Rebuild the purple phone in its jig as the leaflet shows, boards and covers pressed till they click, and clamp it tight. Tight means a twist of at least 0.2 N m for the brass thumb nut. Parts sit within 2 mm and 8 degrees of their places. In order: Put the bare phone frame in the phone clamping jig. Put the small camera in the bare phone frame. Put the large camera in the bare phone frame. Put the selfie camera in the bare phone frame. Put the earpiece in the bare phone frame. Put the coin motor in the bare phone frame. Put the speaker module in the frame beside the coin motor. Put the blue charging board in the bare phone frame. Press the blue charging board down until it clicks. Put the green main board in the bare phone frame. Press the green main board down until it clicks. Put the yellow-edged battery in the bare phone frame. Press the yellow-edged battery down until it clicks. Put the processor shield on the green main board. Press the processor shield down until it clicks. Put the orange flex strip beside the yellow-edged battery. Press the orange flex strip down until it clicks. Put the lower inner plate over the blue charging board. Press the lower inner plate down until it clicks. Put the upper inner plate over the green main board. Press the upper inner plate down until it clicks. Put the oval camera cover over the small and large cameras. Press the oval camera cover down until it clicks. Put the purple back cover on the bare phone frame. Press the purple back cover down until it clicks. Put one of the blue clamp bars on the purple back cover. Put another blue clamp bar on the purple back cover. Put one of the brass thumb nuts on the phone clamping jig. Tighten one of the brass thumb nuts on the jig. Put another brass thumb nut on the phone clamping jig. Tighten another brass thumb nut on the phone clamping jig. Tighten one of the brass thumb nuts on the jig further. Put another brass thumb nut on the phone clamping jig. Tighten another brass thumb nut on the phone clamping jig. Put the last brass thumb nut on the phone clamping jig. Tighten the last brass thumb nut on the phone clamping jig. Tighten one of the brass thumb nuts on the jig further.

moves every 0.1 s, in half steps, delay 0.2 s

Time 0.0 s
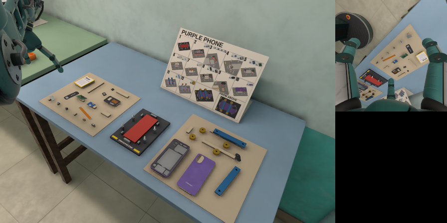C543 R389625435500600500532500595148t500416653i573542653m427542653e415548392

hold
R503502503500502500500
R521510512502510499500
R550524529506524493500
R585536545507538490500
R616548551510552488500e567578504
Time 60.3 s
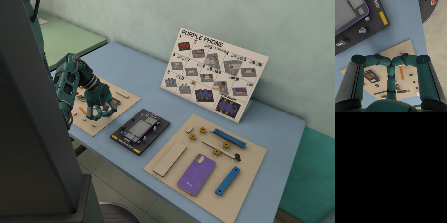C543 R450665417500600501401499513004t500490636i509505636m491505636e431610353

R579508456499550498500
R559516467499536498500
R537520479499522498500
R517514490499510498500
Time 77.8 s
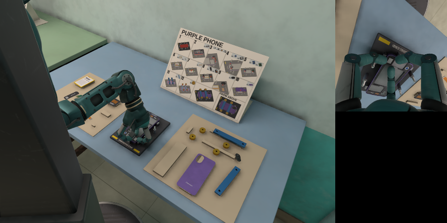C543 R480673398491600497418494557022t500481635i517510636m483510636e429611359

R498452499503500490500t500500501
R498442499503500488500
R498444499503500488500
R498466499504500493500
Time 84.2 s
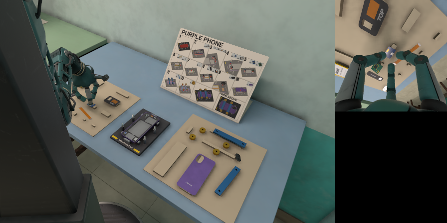C543 R426670448502600502443503418027t500478653i519511652m481511652e430611368

R500508500
hold
hold
hold
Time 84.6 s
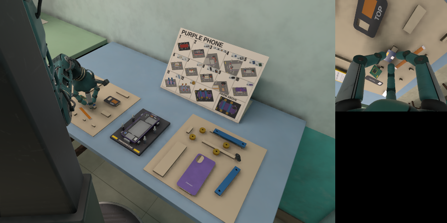C543 R426673448502600503443503418027t500478653i519511652m481511652e430611368

Rt500505500i496498500m504497500
hold
Rt500506500i496498500m505497500
Rt500504500i496497500m504498500
Rt500503499i497498499m503498499
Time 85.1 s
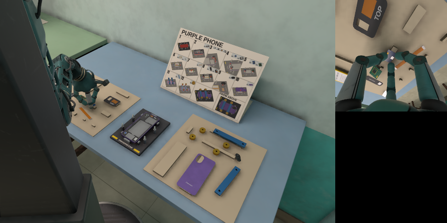C543 R426673448502600503443504418019t500483653i516509652m485509653e430611368

Rt500504498i495497498m505497498
hold
hold
R502476499501502498500
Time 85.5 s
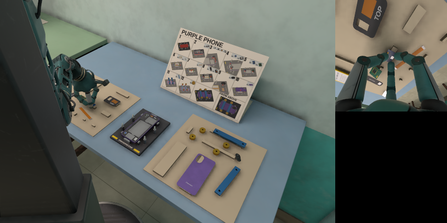C543 R426673448502600503443503418016t500484653i515509653m486508653e430611368

R505452495501508498500
R511448491500530500500
R514460485499554502500
R518472486502568501500
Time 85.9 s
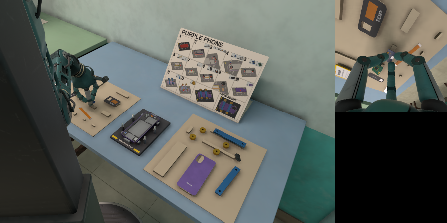C543 R427666447503600503436504423016t500484653i515509653m486508653e430611368

R520480489504570501500
R516486500509568505500
R513492512514566508500
R511496526522564510500
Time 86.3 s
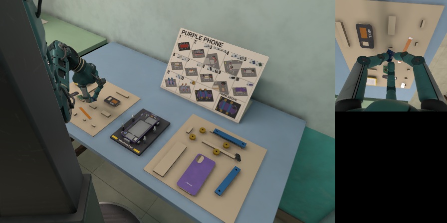C543 R431661445502600506407504463016t500484653i515508653m486508653e429610372

R510498538527562514500
R508498544529560516500
R510498544528560518500
R513500543528562520500
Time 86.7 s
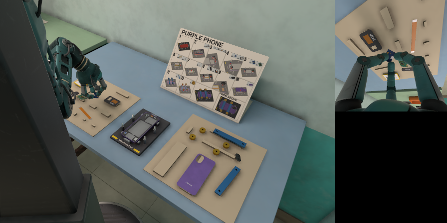C543 R433660453499597524400497508016t500484653i515508653m486508653e429610376

R518500538525562524500
R522500533522560525500
R525502528518560524500
R531502521516562525500
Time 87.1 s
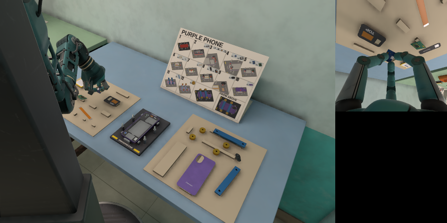C543 R436660461498591542416476548016t500484653i515508653m486508653e430609380

R536504514513564527500
R537504508513564527500
R539504503511562526500
R541504493507562527500
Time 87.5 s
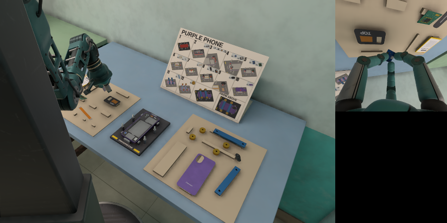C543 R443661465503586551451457576016t500484653i515508653m486508653e432608383

R543504489506562529500
R544504485506564529500
R543502481506564529500
R542500476507562527500
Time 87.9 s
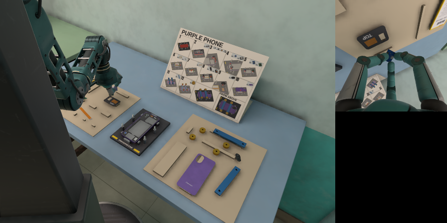C543 R452662464509584553499447585016t500484653i515508653m486508653e435608383

R542498475507562527500
R543498473508564525500
R542498470508564525500
R538496467509564526500
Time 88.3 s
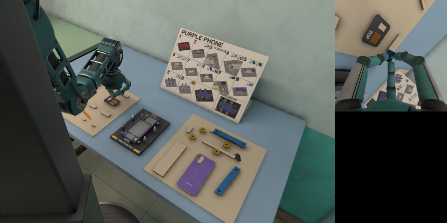C543 R462662458517584551547448571016t500484653i515508653m486508653e438609380

R537494465509564526500
R535494458507562527500
R529494454507562527500
R522496450505564526500
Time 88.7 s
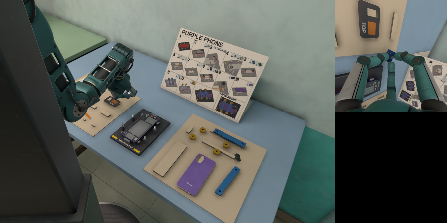C543 R470661451523586546582457538016t500484653i515508653m486508653e438610374

R517496449503564526500
R509498444501562527500
R504500441498562529500
R496500439496562530500
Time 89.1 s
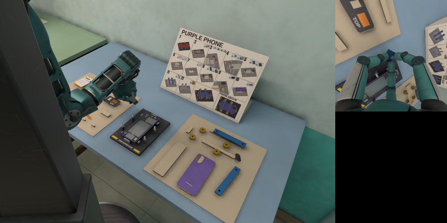C543 R474660438525591535597478489016t500484653i515508653m486508653e435611367

R492500440494562529500
R484500439491562531500
R479502440489562530500
R475502441487562530500
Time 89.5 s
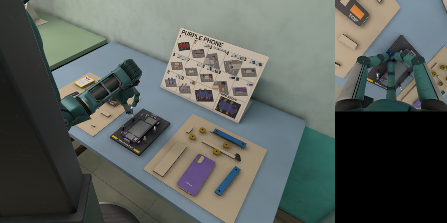C543 R472660426518596522588495453016t500484653i515508653m486508653e430611360

R476502445488562528500
R481502449489564524500
R487502457490564520500
R496502463492566514500
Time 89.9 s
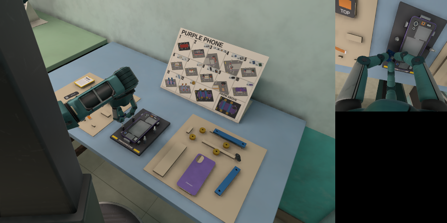C543 R467660414505600509558505418016t500484653i515508653m486508653e422610355

R504502470495568509500
R513502475497570503500
R519502476498570499500
R522502475501570498500
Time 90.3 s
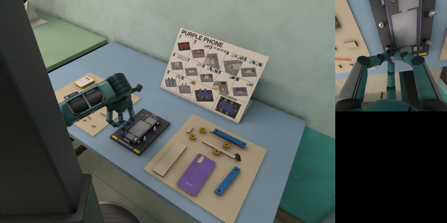C543 R468661407499600504511504401016t500484653i515508653m486508653e415609351

R524504475501568498500
R523506477500562500500
R520510481500552500500
R513514485498540499500
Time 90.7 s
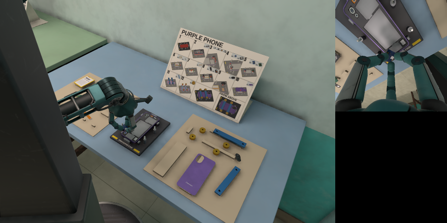C543 R473662402501600504463504407016t500484653i515508653m486508653e410607348

R507514491499528498500
R503508497501516498500
hold
hold
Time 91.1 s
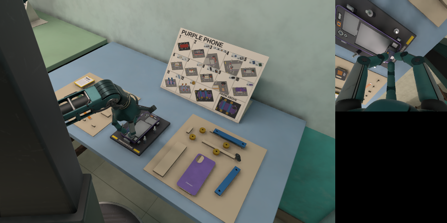C543 R475664400502600504444504418016t500484653i515508653m486508653e409606347

R498514499498500501500
R498526499497500503500
R498522501497500503500
R499512502i496498498
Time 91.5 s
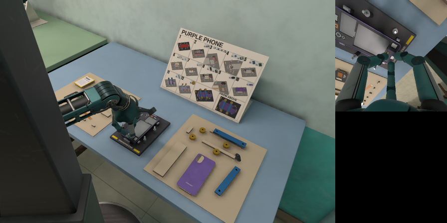C543 R474667400501600502443503418016t500484653i515508653m486508653e409606347

Rt500502499i498499498m502499498
Rt500498499i500500499m499500499
Rt500496500i502501500m497502500
hold
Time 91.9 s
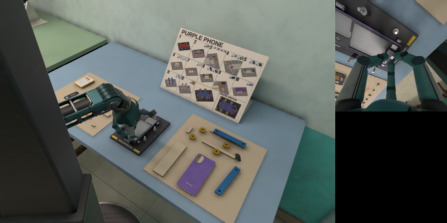C543 R474668400501600502443502418016t500484652i515509652m486508652e410607347

Rt500497501i502501501
hold
hold
R500496500
